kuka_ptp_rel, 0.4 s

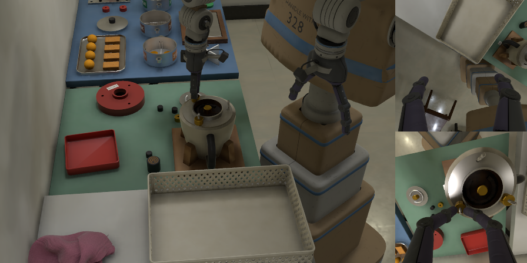R joints 112 27 -113 121 -69 8 139, 329 -200 185, 1 0 -100, 72 69 0, 10, tips 0 -15 146, 0 12 144. L joints 149 27 -119 114 -70 45 -98, 331 223 381, 0 0 -100, 0 -100 0, 126, tips 0 75 146, 0 -74 147. Torso joints 481. Base. Camera 1102 774 1103, -47 -59 -65, -78 63 0

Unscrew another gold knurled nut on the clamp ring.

R: PTP_REL {A1 1.92, A2 -0.66, A3 -2.88, A4 -0.12, A5 2.85, A6 0.73, A7 -50.96}
R: GRIP(0.0)
R: SET_thumb({thumb_x 0.0, thumb_y 9.7, thumb_z -4.7})
R: SET_index({index_x 0.0, index_y -13.6, index_z -6.6})
L: PTP_REL {A1 -0.09, A2 -0.03, A3 -0.07, A4 -0.09, A5 0.02, A6 -0.05, A7 -0.08}
